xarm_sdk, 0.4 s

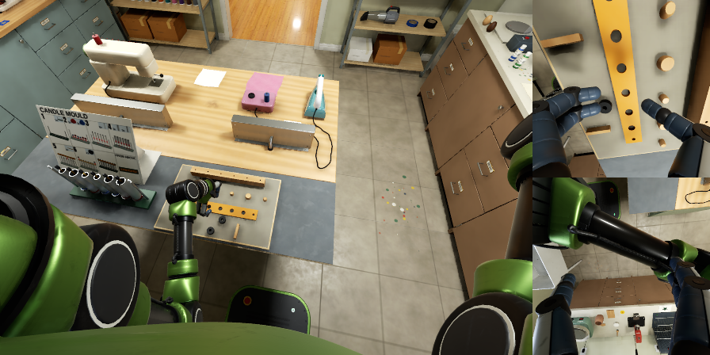R 234 -343 1587, 0 0 -100, 100 0 0, 126, tips 0 -75 146, 12 74 147, -12 74 147. L 437 294 935, 2 -1 -100, 96 -26 3, 50, tips 0 34 131, 12 -33 132, -12 -33 132. Base. Head 10 59. Camera 100 11 1769, 51 9 -86, 18 -98 0
right.set_servo_cartesian([233.9, -342.9, 1587.1, -179.8, 0.0, 90.0])
right.set_gripper_position(850)
right.move_thumb(0.0, -74.8, 145.6)
right.move_index(11.5, 73.6, 146.7)
right.move_middle(-11.5, 73.6, 146.7)
left.set_servo_cartesian([437.1, 293.8, 934.8, 178.5, 0.3, 74.7])
left.set_gripper_position(340)
left.move_thumb(0.0, 34.2, 131.3)
left.move_index(11.5, -33.2, 132.3)
left.move_middle(-11.5, -33.3, 132.4)
base.move(0.0, 0.0, 0.0)
head.move(10.4, 58.8)

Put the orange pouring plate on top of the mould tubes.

right.set_servo_cartesian([233.7, -342.8, 1587.1, -179.8, 0.1, 90.0])
left.set_servo_cartesian([444.1, 298.8, 917.4, 177.3, -0.1, 89.2])
left.set_gripper_position(343)
left.move_thumb(0.0, 34.5, 130.8)
left.move_index(11.5, -33.5, 132.4)
left.move_middle(-11.5, -33.6, 132.5)
base.move(0.1, -0.1, 0.0)
